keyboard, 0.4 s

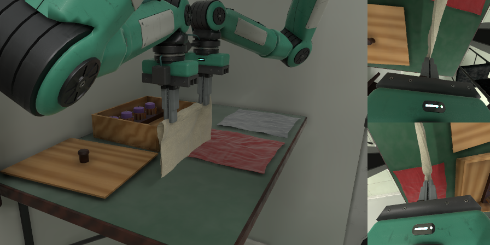R 55 202 814, -1 100 0, -88 -1 47, 2. L -27 202 668, 1 100 0, 88 -1 -47, 2. Base. Camera 371, 0 31 95, 100 -1 0

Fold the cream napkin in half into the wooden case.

R> d6 r13 w63 x2 L> d5 r14 w64 x2
